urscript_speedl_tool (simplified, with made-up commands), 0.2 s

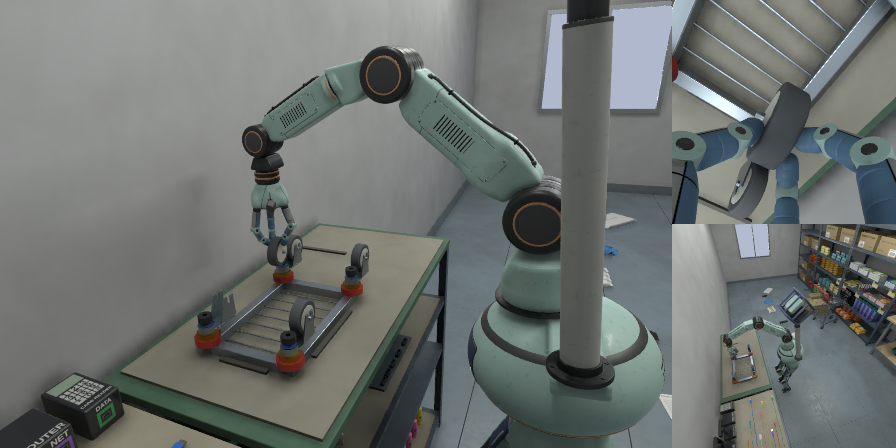R -175 417 1054, 1 100 0, -94 1 33, 21, tips 0 -25 147, 12 10 144, -12 10 144. Base. Camera 607, -2 34 94, 100 4 0

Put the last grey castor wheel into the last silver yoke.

speedl(in_tool([0.210, 0.095, -0.034, -0.01, 0.02, 0.12]), a=5)
rq_move(243)
set_thumb([0.000, 0.000, 0.000])
set_index([0.000, 0.000, 0.000])
set_middle([0.000, 0.000, 0.000])
set_base([0.000, 0.000, 0.00])
